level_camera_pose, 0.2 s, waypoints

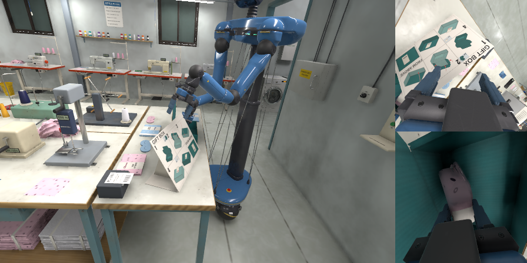R -81 616 1306, -35 93 -1, 93 35 4, 51. L -78 334 872, -36 91 -21, -77 -42 -48, 94. Base. Camera 1487, 3 44 90, 100 -7 0
R480654576465593499593535504051 L481584468464591479423458452094 B500500500

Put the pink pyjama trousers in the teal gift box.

R481657577466594499594534503094 L480584468464591480423458451094 B500500501
